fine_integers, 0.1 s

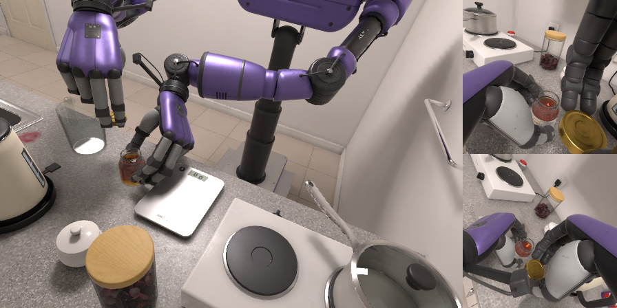R 842 -261 1075, 0 0 -100, 79 62 0, 51, tips 26 41 217, 42 117 219, 11 118 220, -18 75 98, -39 73 89. L 888 -167 952, 65 -29 -70, -46 -89 -6, 61, tips 26 -38 218, 41 -126 219, 11 -124 219, -18 -74 98, -39 -73 89. Camera 1314 234 1489, -74 -22 -63, -40 91 14
84228,-26099,107460,13743,28246,39,5096,2642,4071,21742,4184,11726,21940,1118,11847,21954,-1780,7516,9781,-3888,7302,8902,88807,-16723,95195,26966,-6872,11462,6076,2552,-3822,21751,4124,-12593,21938,1084,-12442,21906,-1767,-7438,9824,-3874,-7322,8917

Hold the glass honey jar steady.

85538,-23837,107430,13728,28235,-2,3637,2662,4972,21571,4054,11284,21862,1110,11406,21831,-1740,7508,9756,-3773,7231,8919,88806,-16677,95315,26960,-6871,11484,4629,2844,-7125,20949,3952,-10965,21623,988,-10684,21396,-1804,-7486,9769,-3780,-7256,8925
